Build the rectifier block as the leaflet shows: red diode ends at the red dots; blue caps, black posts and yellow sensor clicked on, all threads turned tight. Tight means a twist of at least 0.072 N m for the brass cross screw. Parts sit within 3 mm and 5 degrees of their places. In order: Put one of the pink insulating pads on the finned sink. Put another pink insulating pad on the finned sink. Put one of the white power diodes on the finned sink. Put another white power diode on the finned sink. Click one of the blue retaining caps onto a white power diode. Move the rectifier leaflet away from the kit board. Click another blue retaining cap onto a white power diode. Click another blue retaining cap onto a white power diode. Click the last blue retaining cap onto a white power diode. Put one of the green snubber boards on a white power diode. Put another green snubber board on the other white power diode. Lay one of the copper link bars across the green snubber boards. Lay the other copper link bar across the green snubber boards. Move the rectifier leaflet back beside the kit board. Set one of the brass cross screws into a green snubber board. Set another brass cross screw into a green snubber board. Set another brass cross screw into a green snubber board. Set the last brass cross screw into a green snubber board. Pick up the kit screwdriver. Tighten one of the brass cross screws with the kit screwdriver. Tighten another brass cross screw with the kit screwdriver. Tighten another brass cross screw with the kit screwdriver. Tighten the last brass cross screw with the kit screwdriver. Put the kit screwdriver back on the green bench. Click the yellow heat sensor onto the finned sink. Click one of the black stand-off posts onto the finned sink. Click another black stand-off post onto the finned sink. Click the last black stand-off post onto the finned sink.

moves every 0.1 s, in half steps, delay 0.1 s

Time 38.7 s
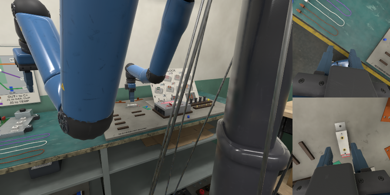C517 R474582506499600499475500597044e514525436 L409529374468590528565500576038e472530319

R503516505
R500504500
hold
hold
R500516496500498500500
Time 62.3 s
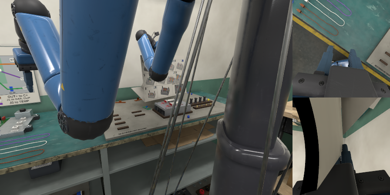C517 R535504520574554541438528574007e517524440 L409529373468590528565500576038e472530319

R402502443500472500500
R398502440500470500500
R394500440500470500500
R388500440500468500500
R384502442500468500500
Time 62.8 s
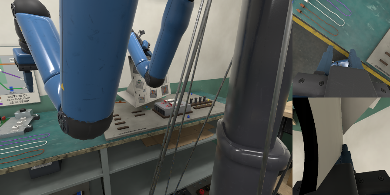C517 R508505505559554560421528554007e511528426 L409529373468590528565500576038e472530319

R381502446500468500500
R380502448500468500500
R377502450500466500500
R373502452500466500500
R373500456500468500500
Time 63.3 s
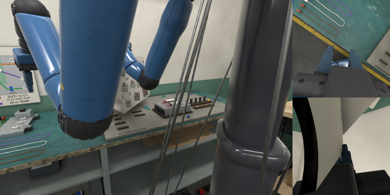C517 R475506490538554575408528527007e504528417 L409529373468590528565500576038e472530319

R375500460500468500500
R376502462501468502500
R379502464501468502500
R383500467498468501500
R386500470498470501500
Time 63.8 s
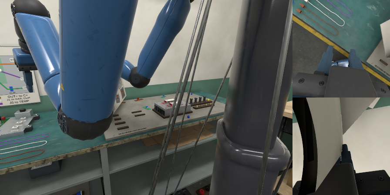C517 R441506479514553584404528498007e493525412 L409529373468590528565500576038e472530319

R391500472500472500500
R398500476500474500500
R406500478500476500500
R414498481500480500500
R423498483498482501500
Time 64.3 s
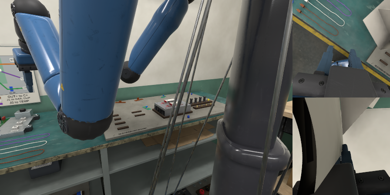C517 R415507473495554584407528476007e483518409 L409529373468590528565500576038e472530319

R435500484498484501500
R447510487500486500500
R457520489501488502500
R464534490501492497500
R469548490502496495500
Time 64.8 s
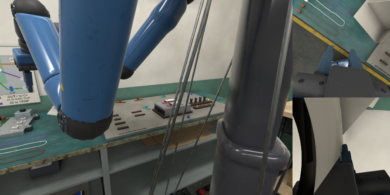C517 R395510468481553582412528462007e477514408 L409529373468590528565500576038e472530319

R466560485506498488500
R459568479508498483500
R456568477507500481500
R458562478507500481500
R466544481506498484500
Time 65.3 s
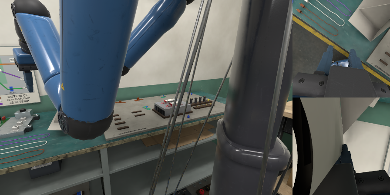C517 R385527464486551585417541463007e471510406 L409529373468590528565500576038e472530319

R479530488504500489500
R491516495500500496500
R497508499
hold
hold
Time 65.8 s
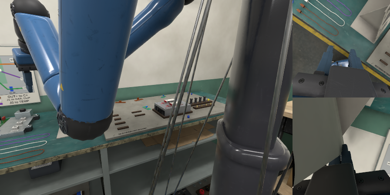C517 R379534461490549587421549464007e465502404 L409529373468590528565500576038e472530319

hold
R501502502500500500533
hold
hold
hold
hold
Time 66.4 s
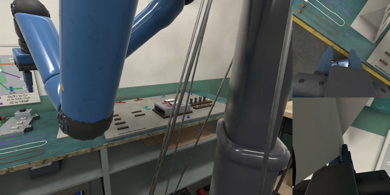C517 R379534461490549587421549464007e465502404 L409529373468590528565500576038e472530319

hold
hold
hold
R501498497500500500506
R496490497
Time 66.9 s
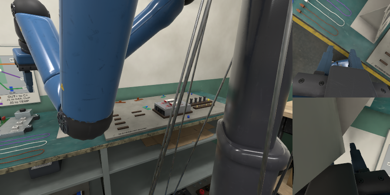C517 R379535462490549587421549464040e465503404 L409529373468590528565500576038e472530319

R491482495
R491478495
R491478495
R489476496
R493474494496502502482
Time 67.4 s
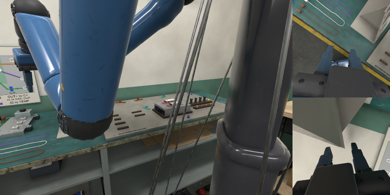C517 R377530461490549587421549463046e463500404 L409529373468590528565500576038e472530319

R504464489484506508500
R518452482472510516500
R551464467466514516500
R582482448466516516500
R598506436465516514500
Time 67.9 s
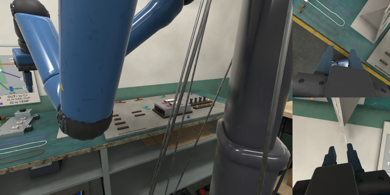C517 R381521456491563577414534462028e465502404 L409529373468590528565500576038e472530319

R604528431465518514500
R606542430466520516500
R604546431466522521500
R599552433465520525500
R595562435465520525500
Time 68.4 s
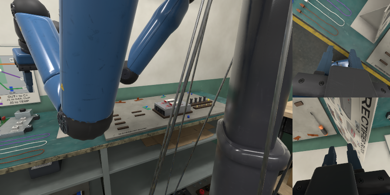C517 R409528437488583555405506470028e484520401 L409529373468590528565500576038e472530319

R586578439464522517500
R576594446461522505500
R558598459457522494500
R537594471458522487500
R520576482460524486500
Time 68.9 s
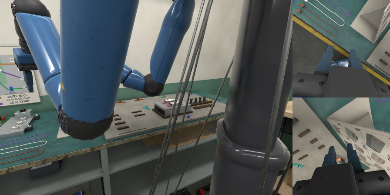C517 R430549422485595526401487491028e508532401 L409528373468590528565500576038e472530319

R509556487462524489500
R503530492473516495500
R503508496490506498500
hold
R502498499
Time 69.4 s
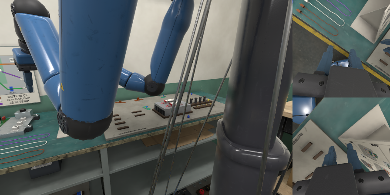C517 R433562418495600501401495510028e509532404 L409529374468590528565500576038e472530319

hold
B499499500
B496496500
B491491500
B487488500
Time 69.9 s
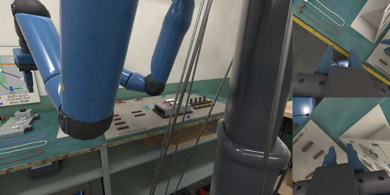C517 R433562419495600501401495510028e510532404 L409529374468590528565500576038e473530319

B484484500
B481481500
B478478500
B475475500
B472472500
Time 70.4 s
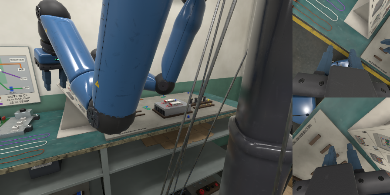C517 R446562424495600501401495510028e522532410 L422529379468590528565500576038e485530325

B470470500
B468468500
B466466500
B463464500
B462463500
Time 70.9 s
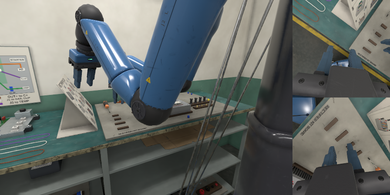C517 R468562434495600501401495510028e544532420 L444529389468590528565500576038e507530335

B462463501
B462462501
B461461500
B462462500
B463463500
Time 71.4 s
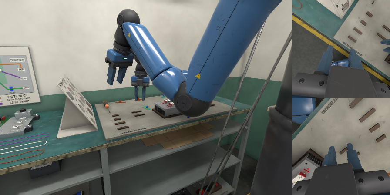C517 R495562446495600501401495510028e572532432 L471529401468590528565500576038e535530347

B463464500
B464465500
B466466500
B468468500
B471471500
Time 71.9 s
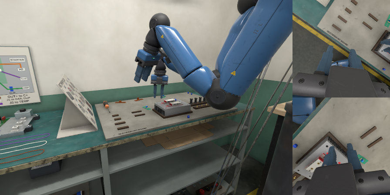C517 R521562458495600501401495510028e597532443 L497529413468590528565500576038e560530358

B474474500
B476476500
B479479500
B483483500
B486487500
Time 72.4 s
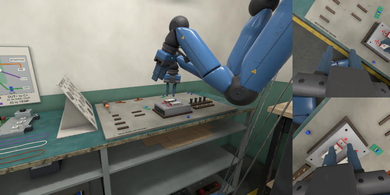C517 R539562466495600501401495510028e616532452 L515529421468590528565500576038e579530367

B489490500
B493493500
hold
hold
hold
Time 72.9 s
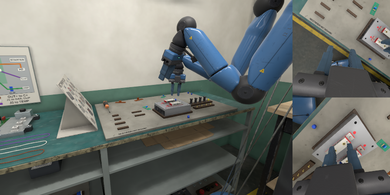C517 R546562469495600501401495510028e622532454 L522528424467590528565500576038e585530369

hold
hold
hold
R523516492499500498500
R542538480
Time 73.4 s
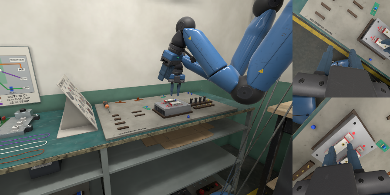C517 R545562469495600501401495510028e622532454 L521529424468590528565500576038e585530369

R559558470498500496500
R570570465500500496500
R568572466500500496500
R558566473
R536556483499500498500
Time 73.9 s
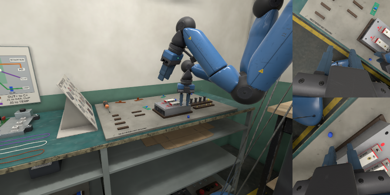C517 R561578461499600501400499510028e639535450 L521529424468590528565500576038e585530369

R518544491
R505524497499500498500
hold
hold
hold
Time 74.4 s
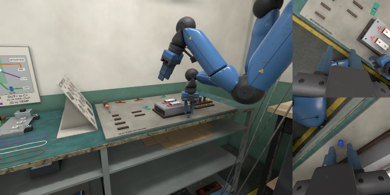C517 R566588458500600500400500510028e645536450 L521529424468590528565500576038e585530369

hold
hold
hold
R498498501
hold
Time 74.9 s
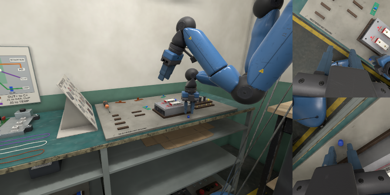C517 R566588458500600500400500510028e645536450 L521529424468590528565500576038e585530369

hold
hold
R502512499
R502524499
R502526499
R500520500
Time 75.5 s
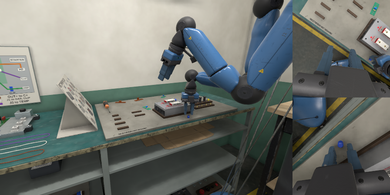C517 R566589458500600500400500510028e645536450 L521529424468590528565500576038e585530369

R500514500
R500508500
R500504500
hold
hold
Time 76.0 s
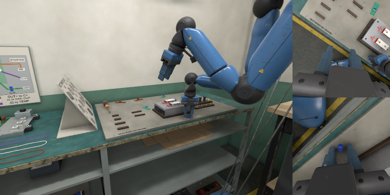C517 R566594458500600500400500510028e646536450 L521529424468590528565500576038e585530369

R500500500500500500478
hold
hold
hold
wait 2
R500494500500504500500
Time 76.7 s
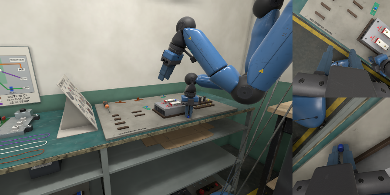C517 R566594458500600500400500510013e645536450 L521529424468590528565500576038e585530369

R501468502500526500500
R498438510500550500500
R492414535500570500500
R483406561500580500500
R478428584499584498500
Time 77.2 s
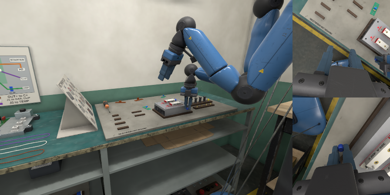C517 R565579464499600500413499550013e644536450 L521529424468590528565500576038e585530369

R477460591499582498500
R483496568500566500500
R491520537502548499500
R496516515502526499500
R501504502
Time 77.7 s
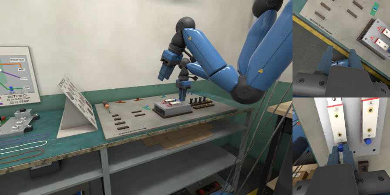C517 R560574481500600500457500590013e634534454 L521529424468590528565500576038e585530369

hold
hold
R500504500
R502508499
R504510498
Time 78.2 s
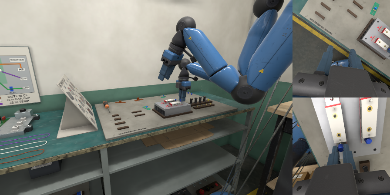C517 R561575480500600500458500591013e634534454 L521529424468590528565500576038e585530369

R502510499
R500512500
R500516500
R502522499
R502518499
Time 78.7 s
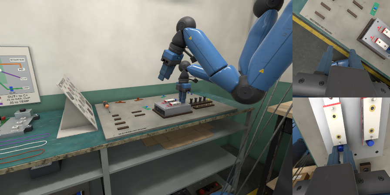C517 R561578481500600500458500591013e635535454 L521529424468590528565500576038e585530369

hold
R501512497500500500500
R501510497
R501504497
R503500496
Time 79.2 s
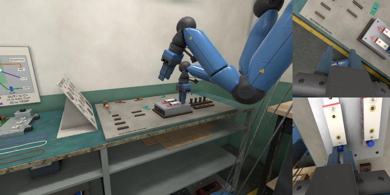C517 R561578481499600501458499591013e635535454 L522529424468590528565500576038e585530369

R503496496
R503494496
hold
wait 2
R502498499500500500500
hold
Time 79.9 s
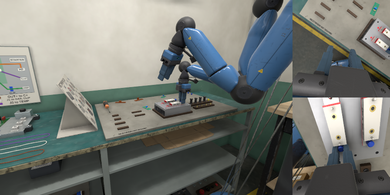C517 R561578481499600501458499591013e635535454 L521529424468590528565500576038e585530369

hold
hold
R500500500
hold
hold
hold
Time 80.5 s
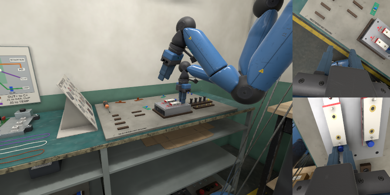C517 R561578481499600501458499591013e635535454 L521529424468590528565500576038e585530369

R500500500500500500510
hold
hold
hold
R502498499
R502488499
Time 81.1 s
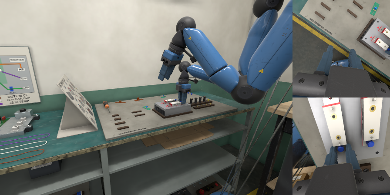C517 R561578481499600501458499591023e635535454 L521529424468590528565500576038e585530369

R502472499497500499505
R509464524497508499500
R521462563500518500500
R533468593500522500500
R538476608500524500500
